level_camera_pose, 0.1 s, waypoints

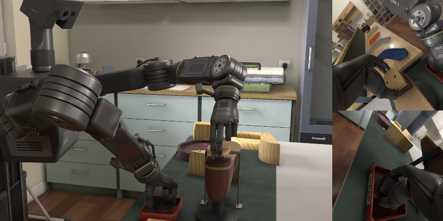R -16 453 984, 2 100 0, 68 -1 73, 46, tips 13 11 105, 21 70 105, 5 70 105, -8 34 48, -18 34 43. L 126 279 942, 1 100 -2, 25 2 97, 50, tips 13 -6 105, 19 -69 105, 5 -68 106, -8 -36 47, -18 -35 43. Base. Camera 1329, 0 19 98, 100 0 0
R496613496502600500568499573046t500500500i500500500m500500500r500500500l500500500 L531570486501600498525502597050t500500500i500500500m500500500r500500500l500500500 B500500500

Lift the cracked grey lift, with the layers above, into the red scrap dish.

R496614496502600501569498573032t501513498i499493500m500493499 L532572485501600498525502597036t502477497i498512498m500511498r500501501l500501501
